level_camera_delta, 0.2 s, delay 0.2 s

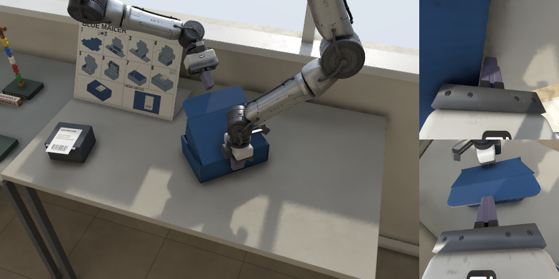R -17 786 1083, 32 61 -72, -91 0 -40, 0. L 69 949 888, 0 100 1, 40 1 -92, 0. Base. Camera 1778, -1 69 73, 100 2 0

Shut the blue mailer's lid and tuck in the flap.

R502536494500502500501 L498501501499500500501 B500500500
